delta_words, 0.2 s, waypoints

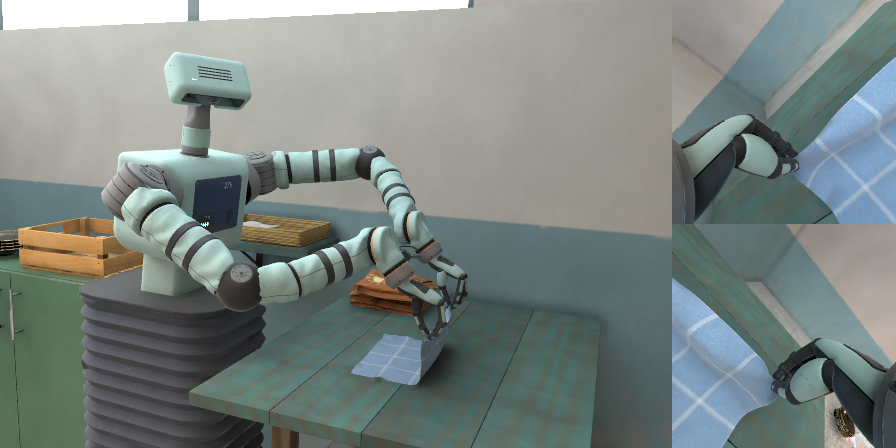R 197 414 1200, 6 100 -3, 92 -7 -38, 0, tips 13 36 103, 18 47 104, 3 45 104. L 283 413 1410, 7 100 -3, -94 7 33, 0, tips 13 -32 105, 19 -43 105, 4 -42 105. Base. Camera 1324, 0 16 99, 100 -3 0

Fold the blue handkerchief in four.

R left 32 down 2 away 15 tipnear 3 tipright 7 open 1t500503499i500498500m500500500 L left 33 down 2 away 15 tipnear 1 ccw 1 tipright 5 open 1t501489496i499507497m500503499 B500500500
